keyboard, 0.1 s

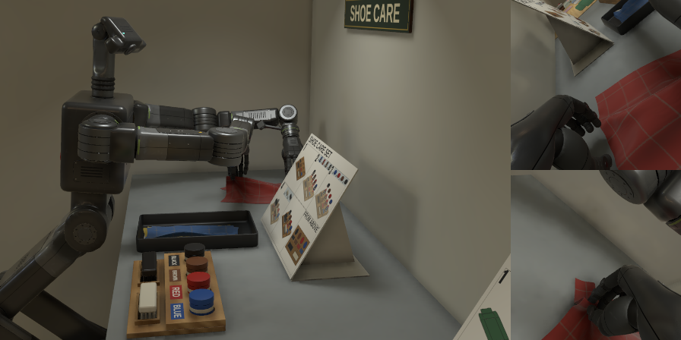R -74 541 1966, -1 100 2, -17 -2 99, 0, tips 17 46 122, 21 60 126, 4 55 124, -12 52 122, -28 54 110. L 120 548 1993, 0 100 -2, -16 2 99, 42, tips 15 -18 125, 21 -75 126, 4 -75 125, -13 -76 122, -28 -77 109. Base. Camera 602, 0 25 97, 100 0 0

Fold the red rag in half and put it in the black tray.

R> a1 L> a1 z6 thumb 0 2 0 index 0 -2 0 middle 0 -2 0 ring 0 -2 0 little 0 -2 0
